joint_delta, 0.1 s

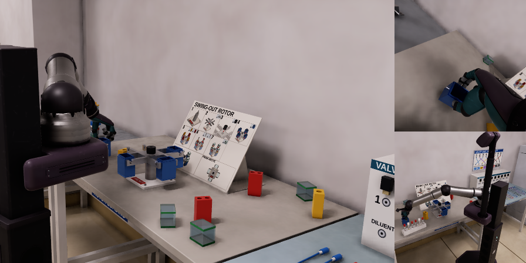R joints -57 80 -20 38 -18 47 75, 596 508 74, 0 0 -100, 99 -14 0, 36, tips 15 23 124, 23 74 125, 6 74 125, -10 40 63, -21 39 57. Torso joints 754. Base. Camera -640 -1048 589, 75 62 -23, 64 -77 3

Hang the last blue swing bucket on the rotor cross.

R497443503533500514475485t504535487i498481495m500482494r500500497l501501497 B500500500
